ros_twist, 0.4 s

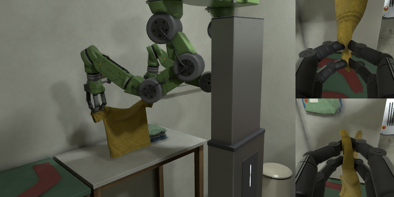R 399 -31 292, 21 -2 -98, -97 10 -22, 0, tips 18 -1 144, 18 9 149, -18 7 148, -18 -7 148. L 433 287 293, 18 -15 -97, -97 11 -20, 0, tips 18 9 144, 18 -6 143, -18 -3 141, -18 9 146. Base. Camera -606 999 579, 69 -70 -20, -72 -70 -4

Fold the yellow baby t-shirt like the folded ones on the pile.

right_twist: {linear: {x: -0.054, y: 0.002, z: -0.021}, angular: {x: 0.02, y: 0.19, z: 0.00}}
right_gripper: {position: 0.000}
right_thumb: {thumb_x: 0.000, thumb_y: 0.000, thumb_z: 0.000}
right_index: {index_x: 0.000, index_y: 0.000, index_z: 0.000}
right_middle: {middle_x: 0.000, middle_y: 0.000, middle_z: 0.000}
right_ring: {ring_x: 0.000, ring_y: 0.000, ring_z: 0.000}
left_twist: {linear: {x: -0.052, y: 0.000, z: -0.022}, angular: {x: 0.19, y: 0.19, z: 0.03}}
left_gripper: {position: 0.000}
left_thumb: {thumb_x: 0.000, thumb_y: 0.000, thumb_z: 0.000}
left_index: {index_x: 0.000, index_y: 0.000, index_z: 0.000}
left_middle: {middle_x: 0.000, middle_y: 0.000, middle_z: 0.000}
left_ring: {ring_x: 0.000, ring_y: 0.000, ring_z: 0.000}
cmd_vel: {linear: {x: 0.000, y: 0.000}, angular: {z: 0.000}}
